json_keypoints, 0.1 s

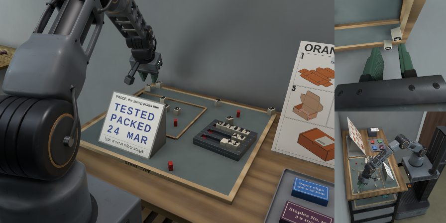R 670 208 81, 47 15 -87, -21 98 5, 29. Base. Camera -141 -353 469, 75 45 -47, 52 -86 0
{"arm": {"points": [612.9, 190.5, 185.3, 674.8, 184.5, 79.8, 664.4, 232.5, 82.5]}, "base": [0.0, 0.0, 0.000]}

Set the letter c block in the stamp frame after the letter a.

{"arm": {"points": [619.6, 207.1, 180.7, 686.6, 202.7, 78.2, 671.9, 249.6, 78.4]}}
